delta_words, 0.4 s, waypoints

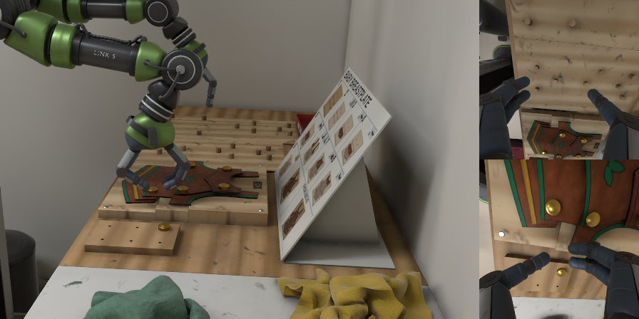R -140 421 998, 10 100 2, 96 -10 27, 24, tips 0 -21 129, 12 20 130, -12 20 131. L -116 349 1423, -1 100 -1, 100 1 -3, 89, tips 0 53 145, 12 -52 147, -12 -53 146. Base. Camera 453, 1 33 94, 100 -4 0

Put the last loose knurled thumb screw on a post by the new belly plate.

R right 20 near 50 tipnear 3 ccw 55 tipleft 5 open 1t500501500i500501500m500501501 L right 1 down 1 away 1 tipaway 0 open 1t500500500i500499500m500500500 B500500500
